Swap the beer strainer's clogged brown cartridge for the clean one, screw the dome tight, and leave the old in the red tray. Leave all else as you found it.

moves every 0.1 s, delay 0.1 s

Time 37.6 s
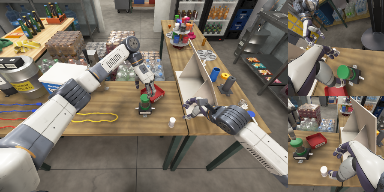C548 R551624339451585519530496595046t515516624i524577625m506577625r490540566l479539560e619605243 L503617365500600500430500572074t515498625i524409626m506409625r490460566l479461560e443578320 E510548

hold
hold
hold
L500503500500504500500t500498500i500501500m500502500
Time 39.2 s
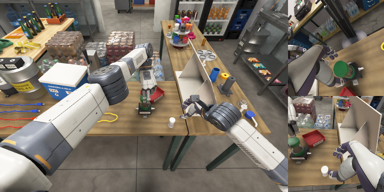C548 R550626340454587518535499594046t515516624i524577625m506577625r490540566l479539560e616607247 L505627368500600500483500599069t515495625i524411626m507411626r490460566l478461560e478564319 E510548

hold
hold
L501500500500496500500e479509507
L500500501500491500500e466513509
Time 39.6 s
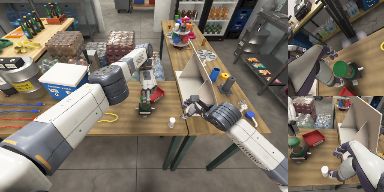C548 R550626340454587518535499594046t515516624i524577625m506577625r490540566l479539560e616607247 L505627367500600500483500599069t515495625i524411626m507411626r490460566l478461560e475565320 E510548

L499502502500484500500
L500505501500480500500t500496500i500504500m500505500
L501509500500482500500
L501511500500488500500i500504500m500505500e486507502
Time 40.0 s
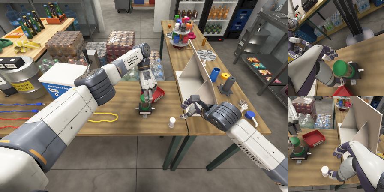C548 R550625340454587518535499594046t515516624i524577625m506577625r490540566l479539560e616607247 L505629368500600500461500592065t515493625i524413626m506414626r490460566l478461560e462571322 E510548

L501511500t500497500i500504500m500505500
L500509501t500497500i500504500m500505500
L501505500t500497500i500504500m500506500
L501502500t500497500i500505500m500506500
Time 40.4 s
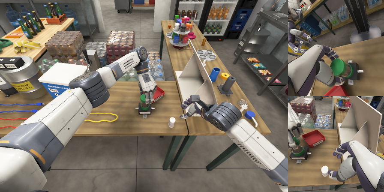C548 R550625340454587518535499594046t515516624i524577625m506577625r490540566l479539560e616607247 L505633368499600500455500589056t515490625i524418626m506420626r490460566l478461560e462572322 E510548

Lt500496500i500505500m500506500
Lt500496500i500505500m500501500
Lt500496500i500506500
Lt500493499i500504499m500505498
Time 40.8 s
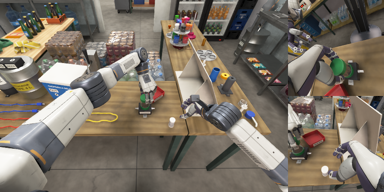C548 R550625340454587518535499594046t515516624i524577625m506577625r490540566l479539560e616607247 L505633368500600500455500589049t515486625i524423626m507423626r490460566l478461560e462572322 E510548

Lt502475495i499512498m499515496r500500498l501500498
L499500500500498500500t503460487i498521495m499522492r500500497
L499500500500494500500t504456484i498524494m499524491l501500497
L499500500500488500500t505455483i497525493m499526490r500500497
L500500500500483500500i497525493r500500497l501500498
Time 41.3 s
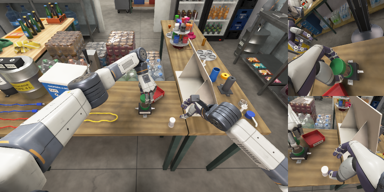C548 R550625340454587518535499594046t515516624i524577625m506577625r490540566l479539560e616607247 L505633368499600500448500585044t512483624i525425625m506424625r490460563l479461557e457573322 E510548

L500500501500476500500t508455483l501500498
L501500502500468500500t511455483r500500497l500500498
L501500502501459500500
L500500502501451500500t512455482r500499497l500500498e441519485
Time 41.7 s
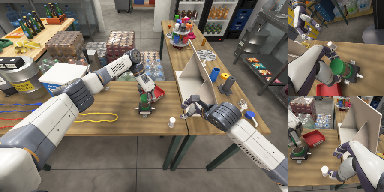C548 R550625340453587518535499594046t515516624i524577625m506577625r490540566l479539560e616607247 L505633368498600500418499557043t512483624i525425625m506425625r490460560l479461554e441580320 E510548

R500500501499500500500e502497502 L499500501501447499500
L499500500501447499500t507454482m500525491r500499498l500499498
R500500500 L499500499500448499500
L499500499500451499500e472509485
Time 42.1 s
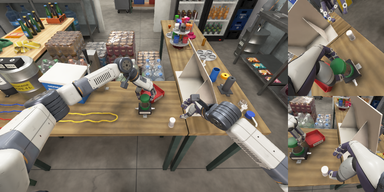C548 R550625340453587517535500594046t515516624i524577625m506577625r490540566l479539560e617606247 L505633368499600500400499496044t517484624i524425625m505426625r490459558l479460552e425584314 E510548

L499500499500453500500i497525493r499499499l500499499
L500500499500454500500
L500500498501453500500
L500500498501451500500t504454483r500498499l500499499
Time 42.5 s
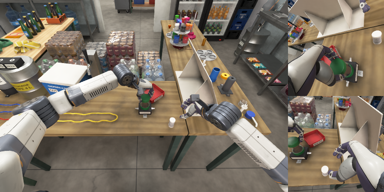C548 R550625340453587517535500594046t515516624i524577625m506577625r490540566l479539560e617606247 L505633368500600500430499429044t517483624i524424625m505425625r490458556l478459551e417588309 E510548

L501500499500447500500
L501500499500445501500
L501500499501445501500
L501500499501445501500
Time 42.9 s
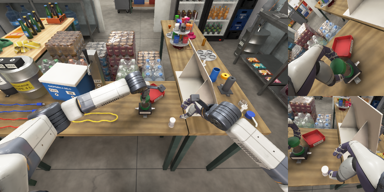C548 R550625340454587517535500594046t515516624i524577625m506577625r490540566l479539560e617606247 L505632368500600500497500400044t516484624i524425625m505425626r490457556l478458551e429596309 E510548

L501500500500445501500
L501500500500445501500e556505504
L502500500500445501500e554495506
L503500499500454501500e536470519
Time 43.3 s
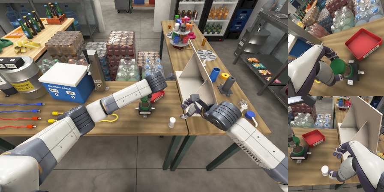C548 R550625340454587517535500594046t515516624i524577625m506577625r490540566l479539560e617606248 L505632368500600500568499426044t515484624i524425625m505425625r490457556l478458551e449598311 E510548

L502500499500464501500e519453527
L501500500500471501500e514453524
L501500500500472501500e518462516
L501500500500472500500e521469511
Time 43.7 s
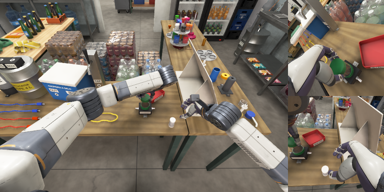C548 R550625340454587517535500594046t515516624i524577625m506577625r490540566l479539560e617606247 L505632368500600500593500464044t515484624i524425625m505425626r490457556l478458551e457581320 E510548

L501500500500476500500t503469492i498517497m501517495e520476507
L501500501500486500500t501492499i499504499m500504499
Lt500502500i500499500m500499500e506492502
L501500501499501500500t501503500i500497500m499497500
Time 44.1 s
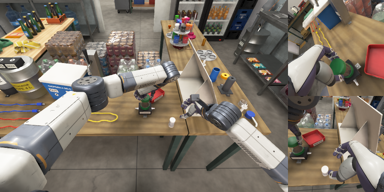C548 R550625340454587517535500594046t515516624i524577625m506577625r490540566l479539560e617606247 L505632368500600501599500486047t514485624i524423625m505424626r490457556l478458551e461574321 E510548

L501500500499506500500t501507500i500494500m500494500r500501501l500500501e497493503
L501500500500515500500t501510499i500488499m500489499r500502503l501502504
L500500500500525500500t500506500i499490500m501491499r500504505l500501503
L499500500500535500500t500501500i500498500m501497499r500502506l500501504
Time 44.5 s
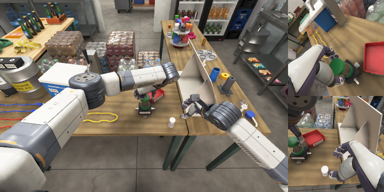C548 R550625340453587517535500594046t515516624i524577625m506577625r490540566l479539560e616606247 L505632368500600500594500466066t515494624i524413625m505414625r490459559l478459553e456572322 E510548

L499500500500543500500e463490504
L500500500500548500500t500498500m500502500r500501503l501502504
L500500500500552500500i500501500r500500502
L500500500500553500500t500499500r500500502l501501503
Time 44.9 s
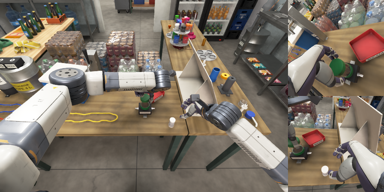C548 R550625340453587517535500594046t515516624i524577625m506577625r490540566l479539560e617606247 L505632368500600500554500416062t515492624i524415625m506415625r490461564l478461558e440568323 E510548

L499500500500553500500r500500502
L499499500500553500500r500500502
L499500500499553500500e459487491
L500500500499552499500
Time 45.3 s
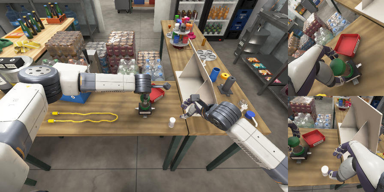C548 R550625340453587517535500594046t515516624i524577625m506577625r490540566l479539560e617606247 L505632367498600500481499402062t515492624i524415625m506415625r490460566l479461559e423564321 E510548

L500499501499550499500e476483494
L500500501500543499500
L500499502500536499500
L500500501499532499500
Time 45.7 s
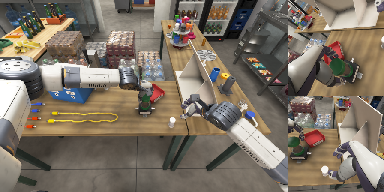C548 R550625340454587517535500594046t515516624i524577625m506577625r490540566l479539560e617606247 L505633367499600500427499432062t515492624i524415625m506415625r490460566l479461559e416558319 E510548

L500499502500532499500
L500500502500532500500
L500500501500531500500
L501500500500534500500e510528499
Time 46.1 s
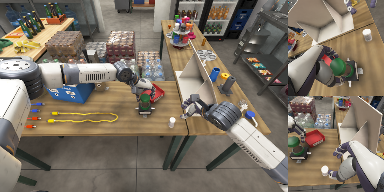C548 R550625340454587517535500594046t515516624i524577625m506577625r490540566l479539560e617606247 L505632368499600500405499470062t515492624i524415625m506415625r490460566l479461559e417560319 E510548

L500500500500540500500
L500501499499546500500
L500500500500550500500
L501500500500552499500
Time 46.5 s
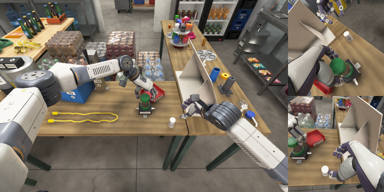C548 R550625340454587517535500594046t515516624i524577625m506577625r490540566l479539560e617606247 L505632368499600500402499522062t515492624i524415625m506415625r490460566l479461559e424568320 E510548

L501500500500550500500
L501500500500546500500t500495500i500505500m500505500
L500500500500539501500
L499499500500529501500t500495500i500505500m500505500
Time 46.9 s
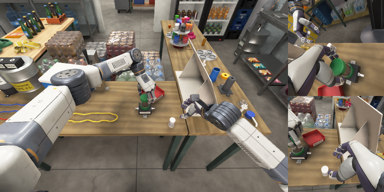C548 R550625340454587517535500594046t515516624i524577625m506577625r490540566l479539560e616606247 L505632368501600499442501582055t515488624i524419625m506418625r490460566l479461559e453569323 E510548

L499499501501516502500t500496500i500505500m500505500
Lt500501500i500505500m500505500
Lt500496500i499502500m500502500
Lt501481497i499507499m500506498r500499498l500500498
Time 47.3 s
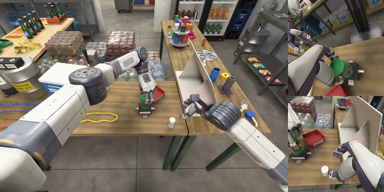C548 R550625340453587517535500594046t515516624i524577625m506577625r490540566l479539560e617606247 L505632368500600500455500589049t515487624i524423625m506423625r490460566l479461559e461568323 E510548

Lt502467492i498514497m500513496r500500497
Lt503466490i499517496m500515495l501500497
L500500500500498500500t503470493i499518497m500516496r500500497
L500500500500488500500t502474494i499516497m500514496r500500497l501499498
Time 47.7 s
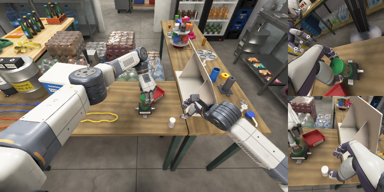C548 R550625340453587517535500594046t515516624i524577625m506577625r490540566l479539560e617606247 L505632368499600500454500589044t515483624i524423625m506423625r490460563l479461556e460568323 E510548

L500500500500477500500t502478496i498513498m500511498r500500497l501499498e459502502
L499500500500466500500t501483497i498509499m500508499r500500497l500500498
L500500500500458500500t501487498i498507499m500506499l500500498
L500500500501451499500t501491499i499505499m500504499r500499497l500500498e433502491
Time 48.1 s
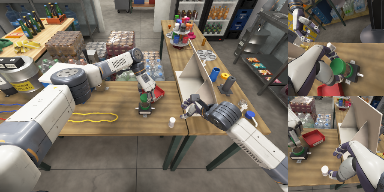C548 R550625340453587517535500594046t515516624i524577625m506577625r490540566l479539560e617606247 L505632368499600500421499561046t515484624i524423625m506423625r490460559l479460554e441570323 E510548

L500500500501448499500t501493499i499504499l500499498
L500500500501450499500i499505499
L500500501500452499500t502489499i499507500m500506499r500499499l500499499e462486491
L500500501500458500500t502484498i499508499m500507498l500499499
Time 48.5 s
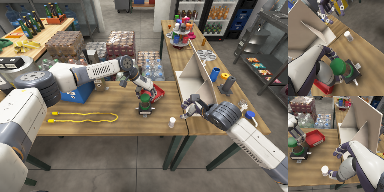C548 R550625340453587517535500594046t515516624i524577625m506577625r490540566l479539560e617606247 L505632368499600500400499495046t515485624i524424625m506423625r490459557l479459552e420567319 E510548

L500500501500464500500t503482497i499509499m500508498r499499499
L500500500501467500500t502483497r499499499e492475501
L500500500500468500500t502484498
L500500500500468500500t502485498i499508499m499507499r500499499
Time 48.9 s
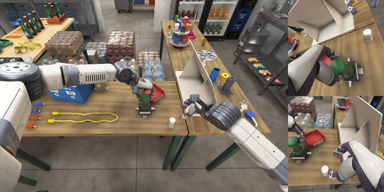C548 R550626340453587517535500594046t515516624i524577625m506577625r490540566l479539560e617606247 L505632368499600500411499454045t515484624i524424625m506424625r490458556l478459551e416560319 E510548

L500501500500467500500t502486498
L500501500500467500500i499507499m500506499
L500500500500461500500t502487498r500499500e510509503
L500500501500453500500t502488499
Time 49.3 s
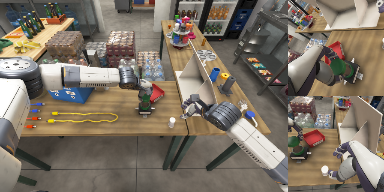C548 R550625340454587517535500594046t515516624i524577625m506577625r490540566l479539560e617606247 L505632368499600500447499415046t515484624i524423625m506424625r490457556l478459551e418559320 E510548

L501500501500447500500e529513508
L501500501500445500500
L500500500500445501500t502487498i499506499m500505499e544512509
L500500500500445501500
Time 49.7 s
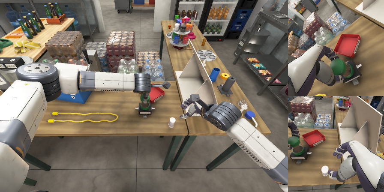C548 R550625340454587517535500594046t515516624i524577625m506577625r490540566l479539560e617606247 L505632368500600500519500402046t514485625i524424625m506424625r490457556l478459551e431565323 E510548

L500500500500445501500e550513505
L500500500500445501500
L501500500500448501500
L501500500500451501500t504486498e544510496
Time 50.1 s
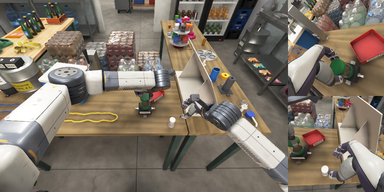C548 R550625340454587517535500594046t515516624i524577625m506577625r490540566l479539560e617606248 L505632368500600501581500442046t514485624i524424625m506424625r490457556l478459551e449570323 E510548

L500500500499459500500e537501498
L500500500499467500500t504488499i499505499e528496498
L500500500499480500500t501495500i500502500m500502500
Lt500501500i500499500m500499500
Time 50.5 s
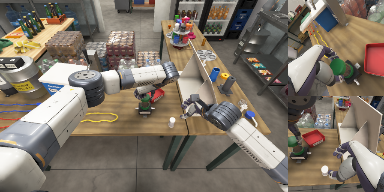C548 R550625340454587517535500594046t515516624i524577625m506577625r490540566l479539560e616606247 L505632368500600501599501484046t514485624i524424625m506423625r490457556l478459551e461570323 E510548

L500501500499500500500t500503500i500498500m500497500
L500501500499503500500t500505500i500496500m500496500
L500500500500511500500t501507500i500492500m500492500r500502503l500500502
L500500500500520500500t501504500i500494500m500494500r500503504l500501503
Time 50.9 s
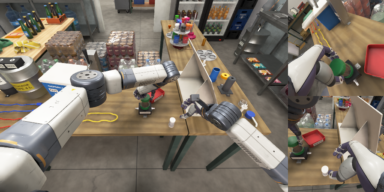C548 R550625340453587517535500594046t515516624i524577625m506577625r490540566l479539560e617606247 L505632368500600500598500482053t513489624i524420625m506420625r490457556l478459551e461570322 E510548

L500500499499531500500m500497500r500502507l501502506e474491504
L500500500499540500500
L500500500500547500500r500500504l500500503
L500500500500551500500r500500502l500500502e456487501
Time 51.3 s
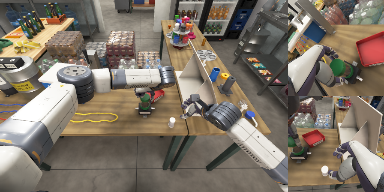C548 R550625340453587517535500594046t515516624i524577625m506577625r490540566l479539560e617606247 L505632368499600500579500439061t514492624i524416625m506415625r490460563l479461557e451567324 E510548

L500500499499552500500r500500502l500500502
L500500500499553500500r500500502e453484496
L500500500500552499500
L499499500500553499500e459486492
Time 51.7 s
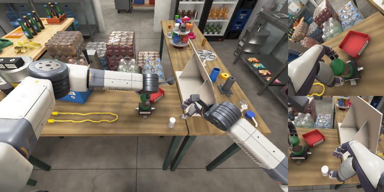C548 R550625340453587517535500594046t515516624i524577625m506577625r490540566l479539560e617606247 L505632368499600500507500400061t514492624i524415625m506415625r490460566l478460559e429560323 E510548

L499500500499552499500
L500500501499552499500
L500500501500544499500e485483496
L500499501500536499500
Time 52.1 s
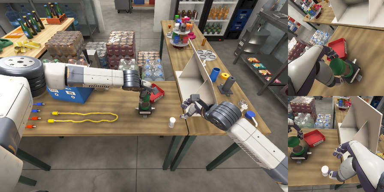C548 R550625340454587517535500594046t515516624i524577625m506577625r490540566l479539560e617606247 L505632367499600500440499420061t514492624i524415625m506415625r490460566l478460559e418555320 E510548

L500499501500530499500
L500500501500529500500
L500500502500528500500
L501499502500529500500e499519498
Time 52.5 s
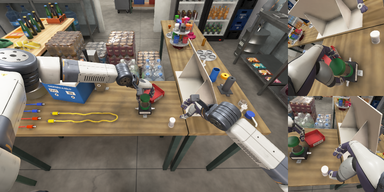C548 R550626340453587517535500594046t515516624i524577625m506577625r490540566l479539560e616606247 L505632368499600500415499447061t514492624i524415625m506415625r490460566l478460559e417552320 E510548

L501500501500529500500e500532497
L500500500500532500500e504540496
L500500499499538500500e516541498
L499501499499545500500
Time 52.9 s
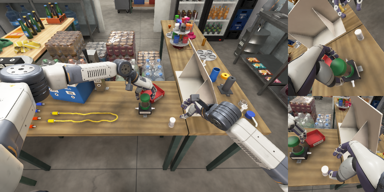C548 R550625340454587517535500594046t515516624i524577625m506577625r490540566l479539560e617606247 L505631368499600500400499495061t514492624i524415625m506415625r490460566l478460559e420567319 E510548

L500501500500550500500
L501500501500552500500
L501500500500551500500
L501499500500546500500t501495500i500505500m500505500
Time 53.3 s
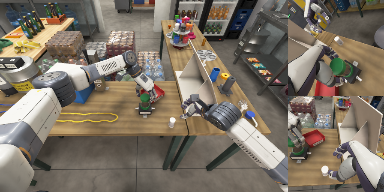C548 R550626340454587517535500594046t515516624i524577625m506577625r490540566l479539560e617606247 L505632368500600500421500561061t514492624i524415625m506415625r490460566l478460559e440571323 E510548

L500499500500539501500
L499499500501530501500t500495500i500505500m500505500
L499499501501518501500t500495500i500505500m500505500
L499500501t500499500i500501500m500501500
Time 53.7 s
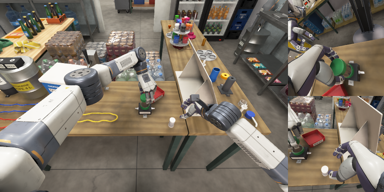C548 R550625340453587517535500594046t515516624i524577625m506577625r490540566l479539560e616606247 L505632368501600500454501589050t515487624i524421625m506421626r490460566l478460559e459568323 E510548

Lt501489499i499505500m500505499r500500499l501500499
Lt501475495i499512498m500511497r500500497l500500498
Lt503464490i498518496m500517494l501500497
L500500500500496501500t502470493i499515497m500514496r500500497
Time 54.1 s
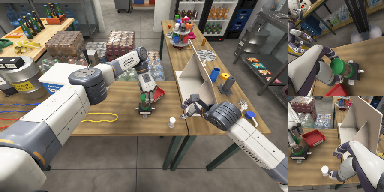C548 R550625340453587517535500594046t515516624i524577625m506577625r490540566l479539560e617606247 L505632368500600500455500589045t515483624i524423625m506424625r490460564l479460557e461568323 E510548

L500499500500490500500t502472493i498516497m500515496r500500497l501499498
L499500500500480500500t502476495i498513498m500512497l500500498e464501503
L499500500501470500500t502481497i498510499m499510498r500500497l500500498
L499499501501460500500t502486498i499508499m499508499l500500498
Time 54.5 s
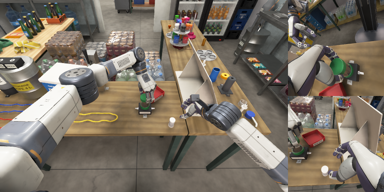C548 R550625340453587517535500594046t515516624i524577625m506577625r490540566l479539560e616606247 L505632368499600500433499574045t515484624i524423625m506424625r490460561l479460555e448569324 E510548

L500499501500452499500t502489499i499506499m500506499r500499497l500499498
L500499501500448499500t501491499i499505499m500505499l500499498e439502488
L499499501501447500500t501492499m500504499r500499498l500499498
L499499500501451500500r500499499
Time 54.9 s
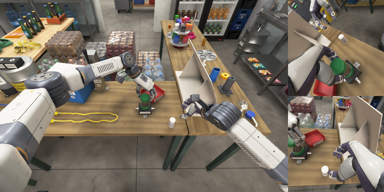C548 R550625340453587517535500594046t515516624i524577625m506577625r490540566l479539560e617606247 L505632368498600500401498514046t515485624i524423625m506423625r490459558l478459552e424570320 E510548

L499499501501457499500t501489499i499507500m500506499e470484493
L499499501501461499500t501486498i499508499m500508498r499499499
L499499500500464500500t501485498i499509499r499499499e488487498
L500499500500464500500
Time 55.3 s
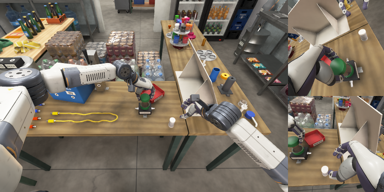C548 R550625340453587517535500594046t515516624i524577625m506577625r490540566l479539560e617606247 L505632368499600500409499459046t515484624i524423626m506423625r490458557l478459551e415564318 E510548

L500499500500464500500t501487498i499508499r500499499
L500499500501464500500t501488499m500507499
L500499500500460500500i499507499
L500498500500454500500t501489499m500506499
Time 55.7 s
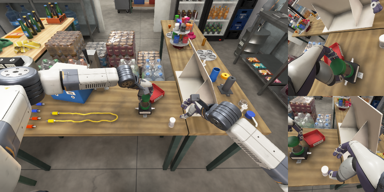C548 R550625340453587517535500594046t515516624i524577625m506577625r490540566l479539560e617606247 L505631368499600500441499419046t515484625i524423626m506423626r490457556l478459551e415565318 E510548

L500498500501449500500t501490498
L500498501501446500500t501491498i500506499m500505498e535513509
L500498501500445500500t501492499i500505499m500505499
L500498500500443501500t501490499
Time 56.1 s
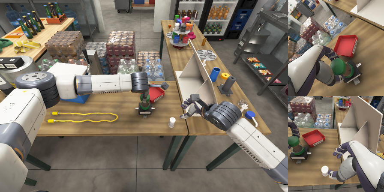C548 R550625340454587517535500594046t515516624i524577625m506577625r490540566l479539560e617606247 L505631368500600500511500401046t515485624i524424625m506424625r490457556l478459551e427571320 E510548

L501498500500443501500t502486498i499506499m500506499e552511506
L501498500500444501500t502484498
L501498500500445501500t502485498e551505501
L501498499500449500500t503486498e546493503
